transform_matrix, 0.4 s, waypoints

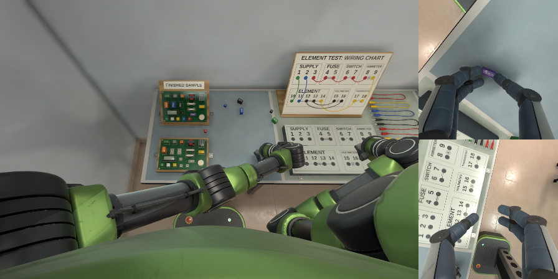R 299 -551 205, -5 -42 -90, -94 -29 19, 34, tips 0 -26 145, 12 25 146, -12 25 146. L 377 -253 -21, -2 -1 -100, 73 68 -3, 17, tips 0 18 145, 12 -19 146, -12 -14 144. Base. Head 0 65. Camera 93 -3 851, 42 0 -91, 0 -100 0
right matrix: 0.349 -0.936 -0.055 0.299 -0.856 -0.295 -0.424 -0.551 0.380 0.195 -0.904 0.205; gripper: 0.034; thumb: 0.000 -0.026 0.145; index: 0.012 0.025 0.146; middle: -0.012 0.025 0.146
left matrix: -0.682 0.731 -0.023 0.377 0.731 0.682 -0.012 -0.253 0.007 -0.025 -1.000 -0.021; gripper: 0.017; thumb: 0.000 0.018 0.145; index: 0.012 -0.019 0.146; middle: -0.012 -0.014 0.144
base: 0.000 0.000 0.000
head: -0.002 1.135

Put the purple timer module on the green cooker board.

right matrix: 0.349 -0.936 -0.054 0.299 -0.856 -0.295 -0.424 -0.551 0.381 0.194 -0.904 0.205; thumb: 0.000 -0.027 0.145; index: 0.012 0.025 0.147
left matrix: -0.844 0.537 0.016 0.374 0.532 0.839 -0.114 -0.242 -0.075 -0.088 -0.993 0.012; gripper: 0.003; thumb: 0.000 0.013 0.143; index: 0.012 -0.010 0.144
